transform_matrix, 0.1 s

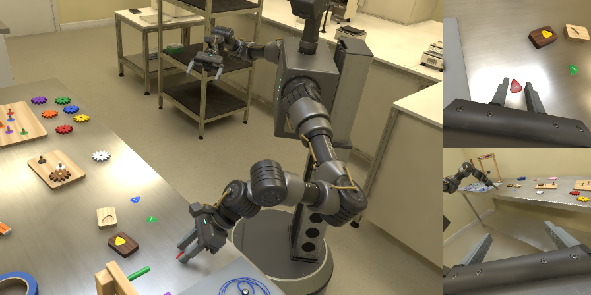R 437 -92 138, 16 93 -34, 99 -14 7, 110. L 363 736 16, 61 17 -77, 27 -96 0, 33. Camera 261 1402 763, 4 -84 -54, -99 -10 8
right matrix: -0.014 0.987 0.157 0.437 0.347 -0.142 0.927 -0.092 0.938 0.068 -0.341 0.138; gripper: 0.110
left matrix: 0.741 0.271 0.614 0.363 0.208 -0.963 0.173 0.736 0.638 0.000 -0.770 0.016; gripper: 0.033

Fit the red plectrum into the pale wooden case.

right matrix: -0.014 0.987 0.157 0.437 0.347 -0.142 0.927 -0.092 0.938 0.068 -0.340 0.138
left matrix: 0.742 0.271 0.614 0.363 0.209 -0.963 0.172 0.736 0.638 0.000 -0.770 0.015; gripper: 0.020
